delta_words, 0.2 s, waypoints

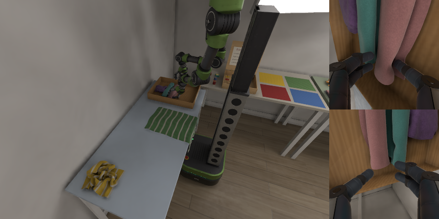R 144 833 1421, -28 95 11, -89 -30 34, 38, tips 0 -28 145, 12 27 147, -12 27 146. L 65 918 1257, -65 72 25, 67 70 -25, 36, tips 0 27 145, 12 -27 146, -12 -27 146. Base. Camera 1760, 0 66 75, 100 0 0

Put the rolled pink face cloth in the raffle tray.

R right 0 open 1t500501500i500501499m500500500 L right 1 up 3 tipaway 0 open 5t500505501i500500500m500501500 B500500500
